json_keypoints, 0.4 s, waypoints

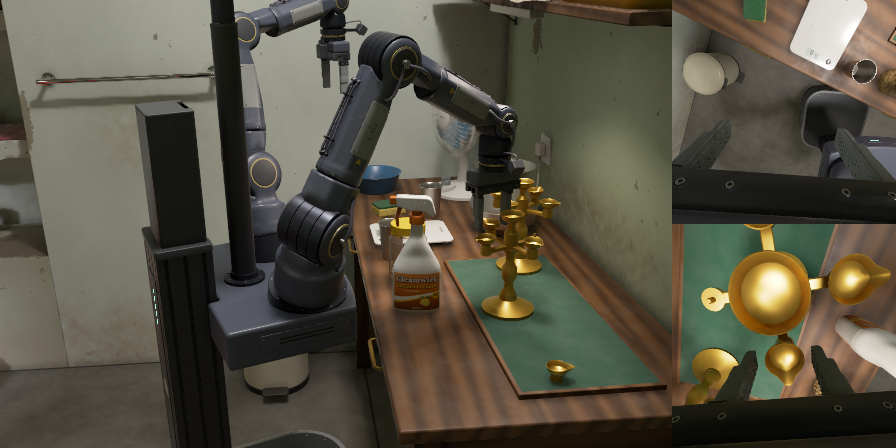R 494 -154 197, 0 0 -100, -100 -2 0, 57. L 372 417 430, 0 0 -100, 0 -100 0, 110. Base. Camera -373 -1369 727, 36 87 -34, 92 -39 -3
{"right": {"points": [494.3, -153.9, 317.3, 532.6, -153.1, 197.4, 456.1, -154.3, 197.3]}, "left": {"points": [372.3, 416.8, 549.6, 372.0, 351.6, 429.7, 372.0, 481.6, 429.5]}, "base": [0.0, 0.0, 0.000]}

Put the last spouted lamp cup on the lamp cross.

{"right": {"points": [486.3, -183.1, 396.9, 526.9, -175.8, 276.8, 445.7, -190.2, 276.9]}, "left": {"points": [371.6, 416.7, 549.8, 371.4, 351.6, 429.9, 371.4, 481.6, 429.7]}, "base": [0.0, 0.1, 0.000]}
